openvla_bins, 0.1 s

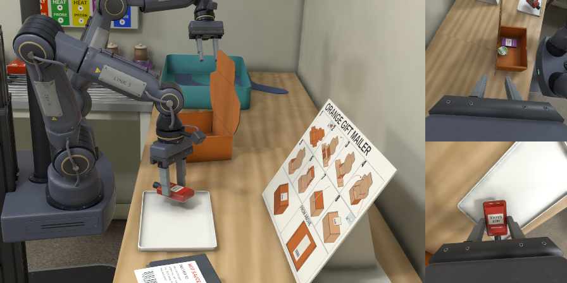R -95 110 1405, 3 94 33, -56 29 -78, 50. L -12 -278 1891, 10 98 -20, -97 5 -25, 40. Base. Camera 677, 3 -93 -37

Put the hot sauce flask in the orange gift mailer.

130 117 134 128 122 126 101 128 128 128 128 128 128 92 128 128 128
